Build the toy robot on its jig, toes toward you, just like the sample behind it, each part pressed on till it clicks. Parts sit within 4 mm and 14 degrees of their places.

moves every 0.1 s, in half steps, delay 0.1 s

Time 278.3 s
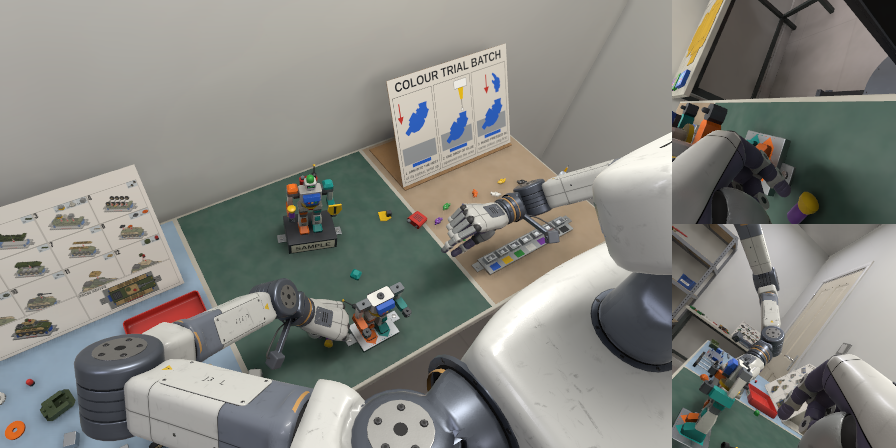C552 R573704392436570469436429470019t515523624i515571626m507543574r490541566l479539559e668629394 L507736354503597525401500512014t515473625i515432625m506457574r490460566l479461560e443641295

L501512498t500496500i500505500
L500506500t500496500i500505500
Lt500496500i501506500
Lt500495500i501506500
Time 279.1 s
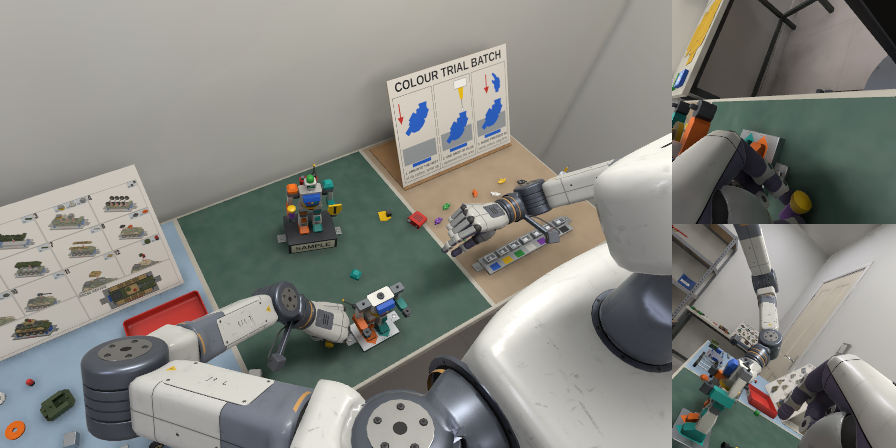C552 R573704392436570469437429470019t515523624i515571626m507543574r490541566l479539559e668629394 L508738354503597525401500513003t515465625i516440627m506456575r490460566l479461560e444643296

Lt502484494i503518492r500500497l500500497
Lt502482493i503518492m500500497
Li503518493m500500497r500500497l501500497
Lm500500497r500500497
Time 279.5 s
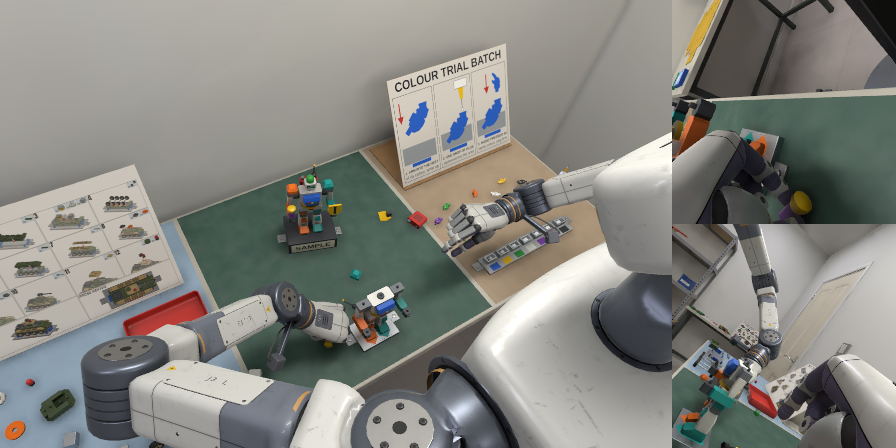C552 R573704392436570469437429470019t515523624i515571626m507543574r490541566l479539559e668629394 L507738354503597525401500512001t515465624i516442625m506456571r490460563l479461557e444643296

L498494499m500500497l501499498
L498482499m500500497r500500497l500500498
L500464500499498497500t501485495i502515494m500500497l500500498
L500450500495498492500t501491497i501510497m500500497r500499497l500500498
